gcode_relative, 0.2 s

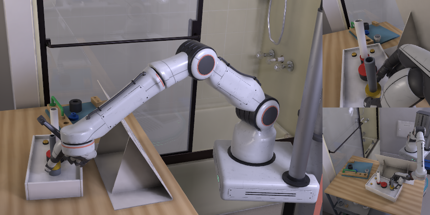R 724 170 91, 56 -22 -80, -36 -93 1, 24, tips 22 35 177, 22 96 178, 9 63 89, -14 60 80, -31 60 72. Base. Camera 402 1439 886, -1 -91 -42, -100 -1 4

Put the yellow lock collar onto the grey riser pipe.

G91 G1 X0.4 Y-0.1 Z0.1 A-0.1 B-0.1 C5.7 S23.4
